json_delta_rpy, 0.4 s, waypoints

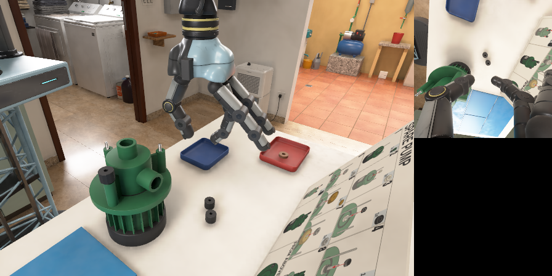R 739 4 221, 4 -1 -100, 100 0 4, 35, tips 0 -31 176, 30 124 157, 0 28 178, -30 124 157. Base. Camera 896 -412 467, -29 81 -51, 94 35 3

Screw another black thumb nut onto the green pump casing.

{"arm": {"position": {"x": 16.7, "y": 21.7, "z": -158.3}, "rotation": {"roll": 0.7, "pitch": -0.3, "yaw": 24.2}, "thumb": {"thumb_x": 0.0, "thumb_y": -0.1, "thumb_z": 0.0}, "middle": {"middle_x": 0.0, "middle_y": 0.5, "middle_z": -0.5}}}
